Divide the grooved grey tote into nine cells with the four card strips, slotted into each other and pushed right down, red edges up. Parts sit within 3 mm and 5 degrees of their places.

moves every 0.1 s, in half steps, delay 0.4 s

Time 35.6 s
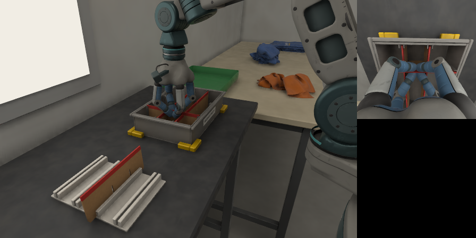C527 R499575403499600501465499594005t500487652i512500652m500511652r489500651e555487362

R458488402501426498500t500498500m500498498
R452502392497418496500m500496498
R446510377495410497500t500509495m500496500e482502474
R454514397495418497500t500504498i500500499m500500502r498500501
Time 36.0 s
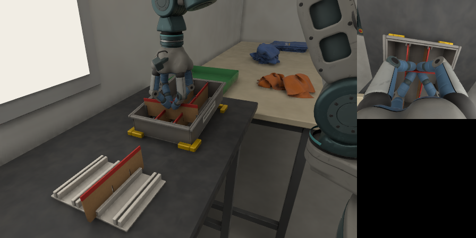C527 R497566397499600501445499583017t500482653i515500652m500519654r485500652e557485357

R467506414496424498500t500496502i506500502m500506503r493500503
R467508414496426498500t500492504i508500503m500509504r491500504
R466512413498428499500t500492504i508500504m500509504r491500504
R471512425498436499500t500494503i506500503m500507503r493500503
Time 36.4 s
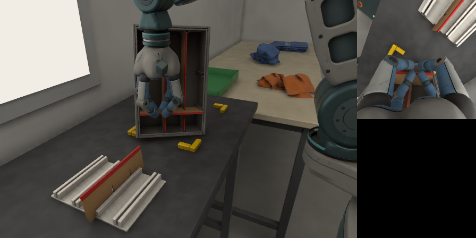C527 R487566375499600502410499543015t500482652i517500653m500516651r484500652e554484349

R475510434498446499500i504500502
R479508450500460500500m500503501
R486504467499474502500t500499500m500502501
R494500481499486502500
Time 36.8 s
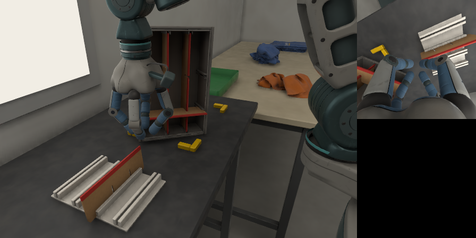C527 R481567358500600500400500493030t500475656i525500656m500524656r476500656e549485344

R498500492
hold
hold
hold
